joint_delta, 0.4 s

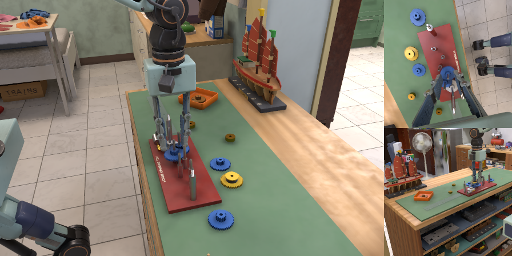R joints 55 31 56 105 -29 61 -78, 483 -96 85, 0 0 -100, -100 -1 0, 34. Torso joints 287. Base. Camera 378 -682 465, 21 83 -51, 97 -26 -2

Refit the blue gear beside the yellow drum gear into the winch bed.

R458545498357488605482500 B500500500
